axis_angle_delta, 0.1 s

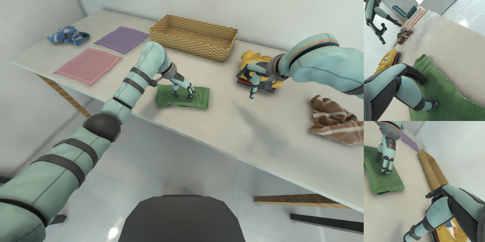R 548 -224 132, 8 2 -100, 95 29 8, 60, tips 12 -10 103, 13 89 104, 5 36 63. L 596 -5 21, 1 0 -100, 12 99 0, 43, tips 12 -12 104, 17 -67 105, 4 -68 105. Base. Head 0 45. Camera 201 -1 467, 51 0 -86, 0 -100 0

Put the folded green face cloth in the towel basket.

right position: 0.0 0.0 0.0; gripper: 6.1; thumb: 0.0 0.0 0.0; index: 0.0 0.0 0.0; middle: 0.0 0.0 0.0
left position: 0.0 0.0 -0.3; gripper: 4.4; thumb: 0.0 0.0 0.0; index: 0.0 0.0 0.0; middle: 0.0 0.0 0.0
base: 0.0 0.0 0.0
head: 0.1 0.0
